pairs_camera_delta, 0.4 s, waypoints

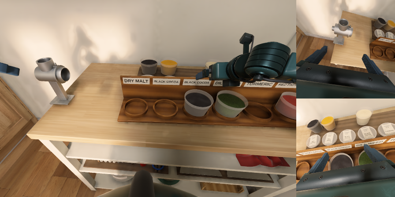R 248 -82 481, -1 -1 100, 100 -1 1, 110. L -395 -73 323, 7 7 99, 99 7 -8, 110. Base. Head -2 41. Camera 1249, 0 -75 -66

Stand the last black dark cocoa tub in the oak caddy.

R: position x=+0 y=+0 z=+0 rotation rx=+0.0 ry=+0.1 rz=+0.0 | L: position x=-1 y=+0 z=+1 rotation rx=-0.1 ry=+0.1 rz=+0.0 | base forward=+54 left=+54 turn_left=+10.7
